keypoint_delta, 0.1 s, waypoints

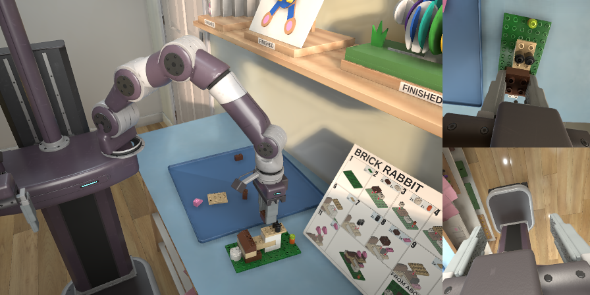R -463 482 485, 0 100 0, -90 0 -43, 94. L 94 616 656, 0 100 1, 30 1 -95, 30. Base. Camera 742, -2 52 85, 100 5 0

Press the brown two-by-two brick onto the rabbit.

R499500501501499501501499501 L501505495491499527510500468 B500500500
